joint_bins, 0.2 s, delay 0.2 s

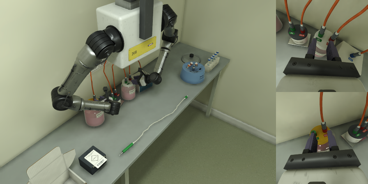R joints -29 32 -58 105 56 -98 60, -167 -135 1021, -95 8 -29, 8 100 0, 32. L joints -33 46 -56 102 66 -74 56, -183 213 993, -87 -32 -37, -37 93 8, 32. Torso joints 682. Base. Camera 863 -844 2086, -54 56 -63, 72 69 1

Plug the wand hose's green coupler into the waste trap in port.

138 140 129 139 140 126 131 88 124 138 139 132 125 142 141 136 126 128 128 128
